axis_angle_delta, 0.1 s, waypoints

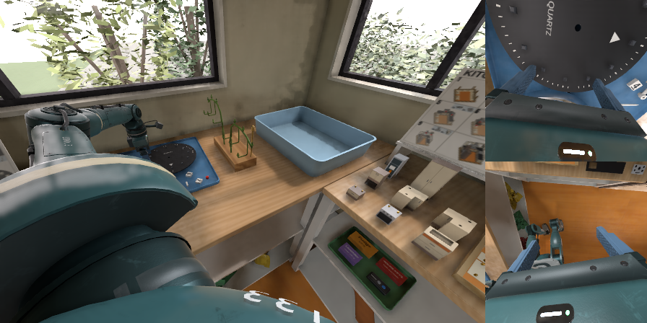R 349 -312 404, 0 0 -100, 0 -100 0, 110. L 215 775 43, 0 0 -100, -30 -95 0, 110. Base. Head 45 38. Camera 90 61 488, 56 56 -62, 71 -71 0

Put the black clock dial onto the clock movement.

right position: 0.0 0.0 0.1
left position: 0.0 0.0 -0.3
base: 0.0 0.0 0.0
